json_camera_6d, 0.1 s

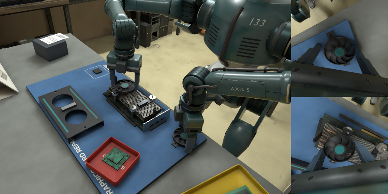R -75 -45 797, -5 77 63, 98 17 -13, 76. L 125 121 687, -4 78 63, 4 63 -78, 94. Base. Camera 544, 5 -78 -63
{"right": {"position": [-0.075, -0.045, 0.797], "rotation": [0.210, -0.610, 0.764, 0.977, 0.168, -0.134], "gripper": 0.076}, "left": {"position": [0.125, 0.121, 0.687], "rotation": [0.998, 0.006, 0.059, 0.042, 0.628, -0.777], "gripper": 0.094}, "base": [0.000, 0.000, 0.000]}

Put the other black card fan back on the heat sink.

{"right": {"position": [-0.076, -0.044, 0.798], "rotation": [0.210, -0.609, 0.765, 0.977, 0.168, -0.134], "gripper": 0.066}, "left": {"position": [0.125, 0.121, 0.687], "rotation": [0.998, 0.006, 0.058, 0.042, 0.629, -0.776], "gripper": 0.054}, "base": [0.000, 0.000, 0.000]}
